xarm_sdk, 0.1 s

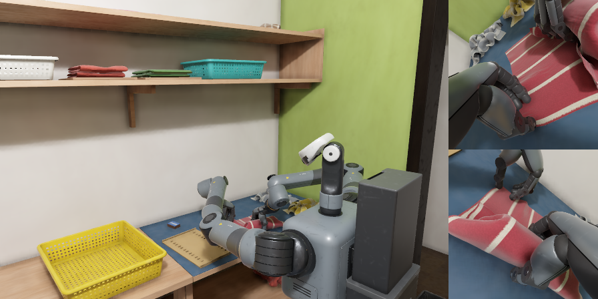R 488 -196 18, 5 -2 -100, 96 -26 6, 29, tips 17 24 124, 26 69 125, 6 71 125, -17 95 121. L 650 -143 17, 7 -2 -100, 6 100 -1, 23, tips 17 -25 124, 25 -65 125, 6 -64 124, -14 -63 121. Base. Camera -389 834 663, 72 -67 -20, -69 -73 -2
right.set_servo_cartesian([488.2, -196.2, 18.1, 176.8, 0.1, 74.7])
right.set_gripper_position(260)
right.move_thumb(16.6, 24.2, 123.7)
right.move_index(25.5, 68.8, 124.6)
right.move_middle(5.6, 71.4, 124.8)
right.move_ring(-16.9, 95.4, 121.1)
left.set_servo_cartesian([649.9, -143.0, 17.4, -179.3, 3.9, 176.5])
left.set_gripper_position(199)
left.move_thumb(16.6, -25.4, 123.7)
left.move_index(25.1, -64.7, 125.2)
left.move_middle(5.6, -64.1, 124.4)
left.move_ring(-14.0, -63.4, 121.3)
base.move(0.0, 0.0, 0.0)

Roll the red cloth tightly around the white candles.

right.set_servo_cartesian([488.4, -196.2, 17.6, 176.8, 0.1, 74.7])
right.set_gripper_position(250)
right.move_thumb(16.6, 24.0, 123.8)
right.move_index(25.4, 68.5, 124.6)
right.move_middle(5.6, 69.0, 124.2)
right.move_ring(-17.0, 95.0, 121.2)
left.set_servo_cartesian([651.5, -145.5, 15.3, -179.5, 4.0, 176.6])
left.set_gripper_position(111)
left.move_thumb(16.6, -30.3, 123.7)
left.move_index(24.1, -57.7, 124.2)
left.move_middle(5.6, -59.1, 124.4)
left.move_ring(-13.0, -57.3, 121.3)
